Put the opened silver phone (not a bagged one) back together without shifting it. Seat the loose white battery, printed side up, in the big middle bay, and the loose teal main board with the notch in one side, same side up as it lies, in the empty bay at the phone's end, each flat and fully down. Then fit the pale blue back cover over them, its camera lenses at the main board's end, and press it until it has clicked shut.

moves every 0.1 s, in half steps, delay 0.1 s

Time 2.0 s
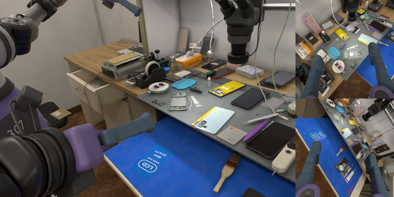C528 R483552320542541581587457477100e406584253 L492522460578563494500490400100e383507506

hold
R500506500 L500506500
R500520500e498518501 L500520500e500518500
R500536500e500534500 L500536500e500534500
R500544500e500542500 L500544500e500540500
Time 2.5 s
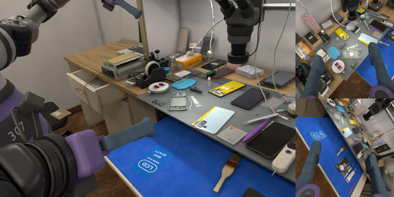C528 R483556320542541581587457477100e405588253 L492526460578563494500490400100e383510506

R500544500e498542501 L500544500e498540501
R500536500e502538499 L500538500e500540500
R500522500e508530499 L500522500e504536501
hold
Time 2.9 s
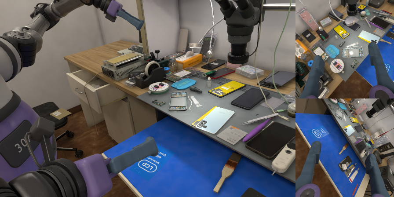C528 R483564320542541581587457477100e405596253 L492534460578563494500490400100e383519506

R500500500 L500500500
hold
hold
hold
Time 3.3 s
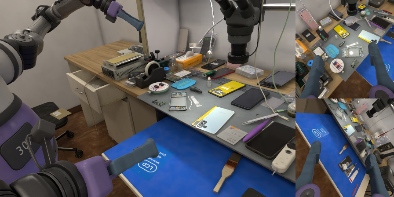C528 R483564320542541581587457477100e406596253 L492534460578563494500490400100e384519506

L513510488500496500475
L529522472502492499500
L547534456502488499500
L556542445502486499500
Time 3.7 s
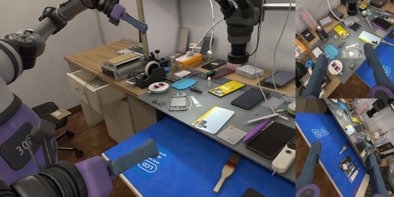C528 R483564320542541581587457477100e406596253 L498538454578563498505491401075e397526507

L563548440502484499500
L566552437502482499500e647608447
L565552433504482499500
L563550434504482499500
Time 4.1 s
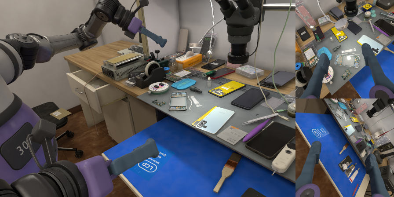C528 R483564320542541581587457477100e406596253 L512550440577563509517493402075e429549496

L564554436504482499500
L564556436504484499500
L562556436504484501500
L562556436504484501500
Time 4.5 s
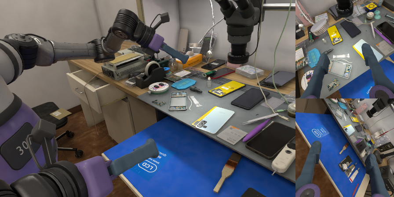C528 R483564320542541581587457477100e406596253 L524560428576563519529495404075e444558483

L562558438502484499500
L562560438502484499500
L563560440504484499500
L561562441504486499500
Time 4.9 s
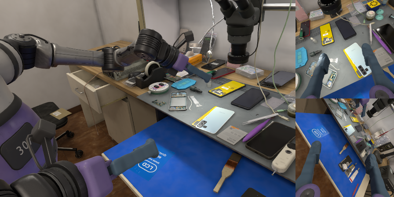C528 R483564320542541581587457477100e406596253 L538573414572563530541497409075e457564464

L561564441502486499500
L559562441502486499500
L558560444502486499500
L553558450502488499500
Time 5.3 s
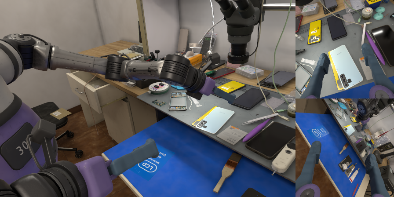C528 R483564320542541581587457477100e406596253 L552589399567562541553499415075e465567437

L546550458500490500500
L537540465500492500500
L529530474500494500500
L522522483500496500500
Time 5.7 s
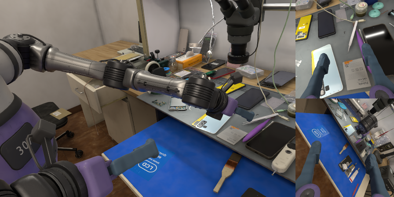C528 R483564320542541581587457477100e406596253 L560597391564562547559500419075e467566422

L513514494
hold
L501500504
hold
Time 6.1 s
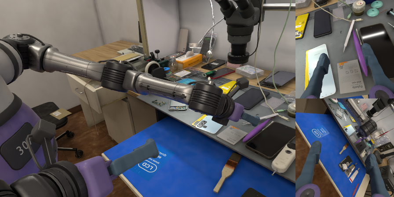C528 R483564320542541581587457477100e406596253 L562599389563562547560500420075e467564416

L501502502500500500460
L504508505500500500460
L506514506500500500460
L507516508500500500462
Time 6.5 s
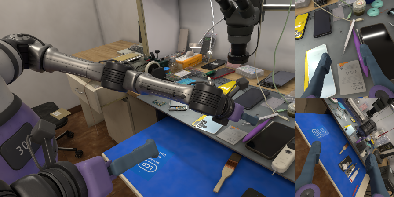C528 R483564320542541581587457477100e406596253 L563600390563562547560500420056e467564416

L505518509
L505528509
L507538508
L504534505
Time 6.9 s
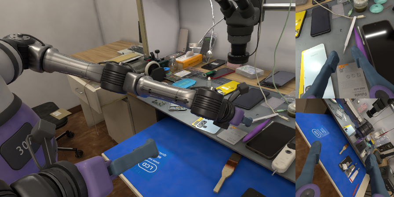C528 R483564320542541581587457477100e406596253 L564606392563562547560500420029e466565415

L500524500
L492512494
L482504489
L478502484
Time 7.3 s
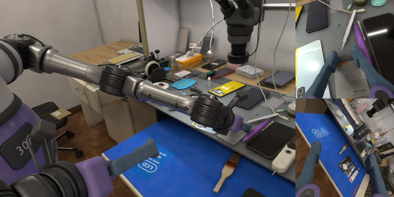C528 R483564320542541581587457477100e406596253 L562610391563561547560500420029e465568415

L478500482
L478502482
L481498487
L489488493
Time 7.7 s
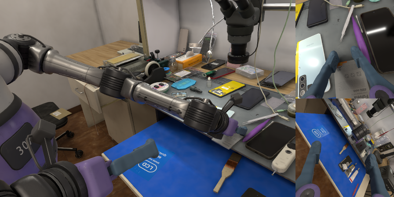C528 R483564320542541581587457477100e406596253 L558610388563561547560500420029e464570416

L494476494497500503500
L478476482491498511500
L456486468487498519500
L451494463485500519500
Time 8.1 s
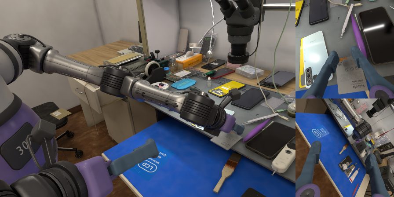C528 R483564320542541581587457477100e405596253 L554606385559567545560500420029e465569417

L454498466487500519500
L464500474490500516500
L474500479493500511500
L486500490495500506500
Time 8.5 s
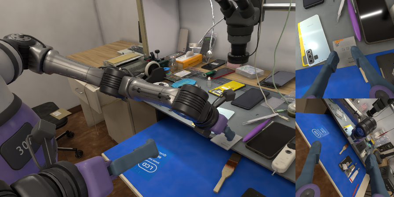C528 R483564320542541581587457477100e406596253 L545605378551578538560500420029e464570417

hold
hold
L500500500500500500540
L500500500500500500540
L500500500500500500540
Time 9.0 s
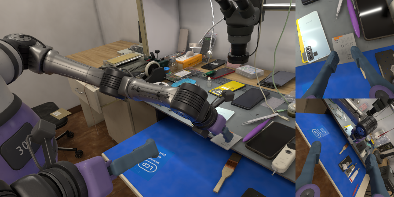C528 R483564320542541581587457477100e406596253 L543605377549579537560500420037e464571417

L500500500500500500527
hold
hold
L500504500
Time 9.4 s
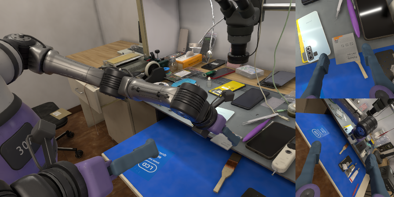C528 R483564320542541581587457477100e405596253 L543605377549579537560500420075e464571417

L500514500
L497526499
L497528499
L498524501
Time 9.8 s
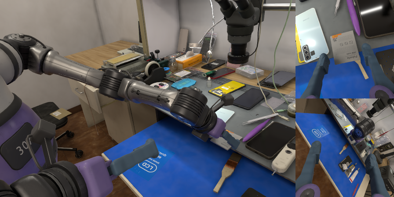C528 R483564320542541581587457477100e406596253 L543610377549579537560500420075e463572416

hold
hold
L502500499
hold
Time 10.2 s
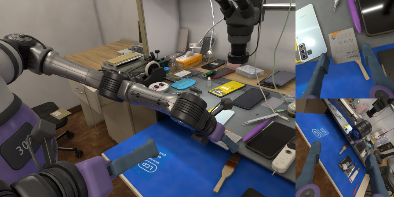C528 R483564320542541581587457477100e406596253 L543611377549579537560500420075e463573416

L500500500
L500498500500500500482
hold
L500500500
hold
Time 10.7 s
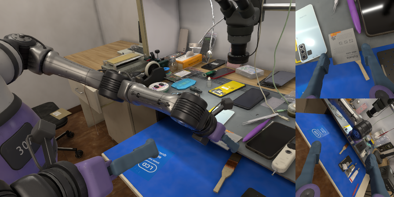C528 R483564320542541581587457477100e405596253 L543611377549579537560500420062e463573416

hold
hold
L500498500500500500494
L500488500
L499478504
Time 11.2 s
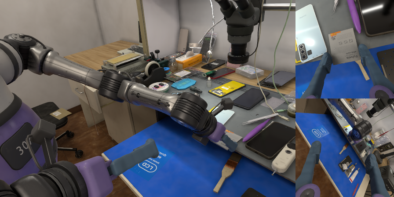C528 R483564320542541581587457477100e405596253 L543611377549579537560500420062e463573416

L499476511
L499480515
L499488509
hold
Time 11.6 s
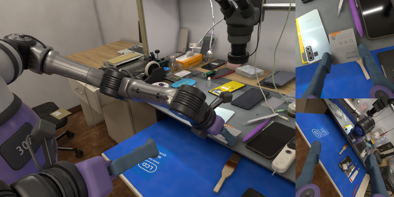C528 R483564320542541581587457477100e405596253 L543607379549579537560500420062e464572419

hold
hold
L493500517500494500500
L485498538499486503500
L478496562497480503500
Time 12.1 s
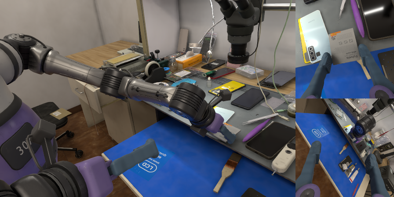C528 R483564320542541581587457477100e406596253 L542606382548579538563500422062e463573422

L469494575497474503500
L465496587497468505500
L464496591497466505500
L462498592497466505500
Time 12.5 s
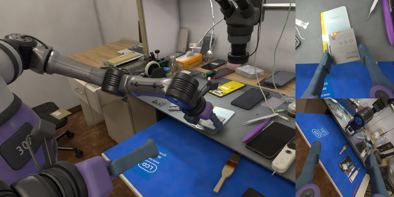C528 R483564320542541581587457477100e405596253 L536605396539581544575499434062e462575431

L462498592497466503500
L462500592495466504500e484502562
L462500592495466504500e492474580
L465502587495468504500e495458583
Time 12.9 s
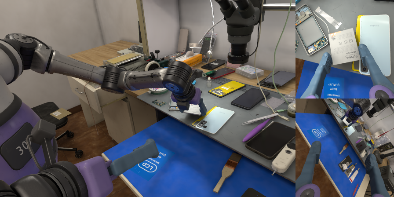C528 R483564320542541581587457477100e405596253 L528605417525583549589499455062e458577444

L468502577497472503500e491462572
L474502563497476503500e488472556
L479502553497480503500e488482542
L485500540496484501500e488490529
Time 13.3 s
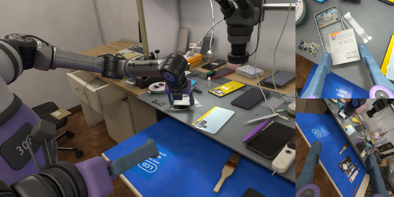C528 R483564320542541581587457477100e406596253 L520605434513585551597500475062e456570460

L488502527498490501500e490494520
L493502513
L499500504500498500500
hold
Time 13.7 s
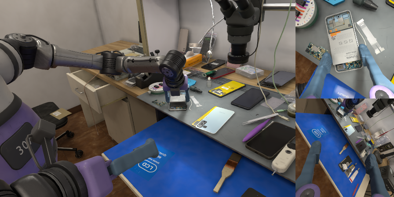C528 R483564320542541581587457477100e405596253 L518606440508586550599500483062e454568465

hold
L501506504
L500512506
L500514506
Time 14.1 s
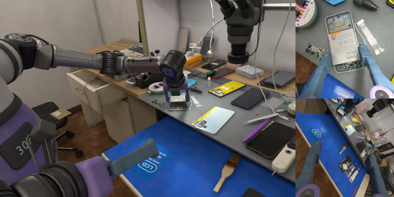C528 R483564320542541581587457477100e405596253 L518607441508586550599500484062e453569465

L501510502
L500506500
hold
hold
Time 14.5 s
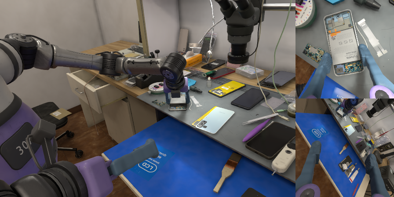C528 R483564320542541581587457477100e405596253 L518608441508586550599500484062e453569465

hold
L500500500502500499512
hold
L500500500500500500500
L500500500
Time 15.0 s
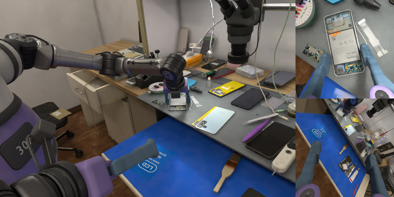C528 R483564320542541581587457477100e405596253 L518608441508586551599500484074e453569465

L498492501500502500500
L497476503502504499500
L490470509504510499500e496482520
L480480517510522499500e485474540
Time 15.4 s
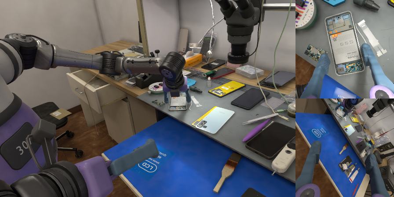C528 R483564320542541581587457477100e405596253 L518606442509586551598500482074e453568466

L474490523513530496500e475474552
L471494526513530496500
L471496526513530496500
L470498524513532494500
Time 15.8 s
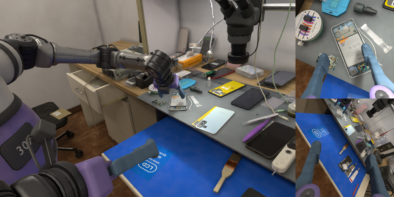C528 R483564320542541581587457477100e406596253 L512603447524580555592500460074e446563479

L470500524513532494500
L472502524512530492500
L475502520510528493500
L478502515509522495500
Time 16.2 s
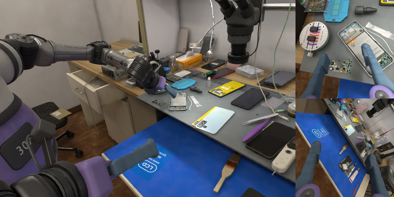C528 R483564320542541581587457477100e406596253 L505603452542572555579500439074e436559489

L487502511505514496500
hold
hold
L500500500
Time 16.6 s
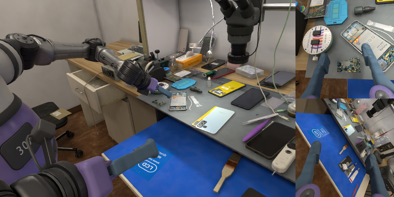C528 R483564320542541581587457477100e406596253 L503603454549570553574500432074e433558492

L500498500500500500500
L501502502500500500460
L503508503500500500460
L506512505500500500460
L508512506500500500460
